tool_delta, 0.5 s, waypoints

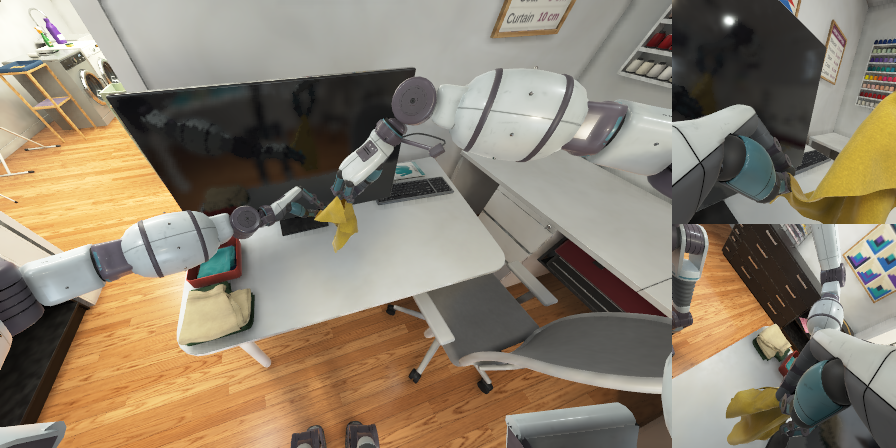R 46 395 459, -10 96 25, -87 4 -50, 0, tips 17 57 150, 26 66 153, 6 70 154. L -54 541 553, 81 57 11, -14 38 -92, 0, tips 21 -49 154, 29 -64 155, 8 -62 155. Base. Head -5 48. Camera 1073, 0 74 67, 100 0 0

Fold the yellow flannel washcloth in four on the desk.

R515510513501490504500t509525488i503481491m501490495 L505499479487484518500t505463482i499527487m499513493 B500500500
